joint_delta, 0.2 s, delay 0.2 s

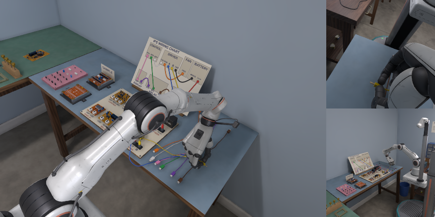R joints 9 54 62 -155 -114 42, 639 -181 853, 10 -25 -96, -99 10 -13, 0, tips 25 53 154, 27 77 157, 9 62 100, -14 58 88, -30 56 80. Torso joints 502. Base. Camera -9 -363 1719, 62 42 -66, 63 -77 11

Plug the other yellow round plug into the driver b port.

R508380621517651514501t500508497i501492496m500500497r499501498l500501498 B500500500
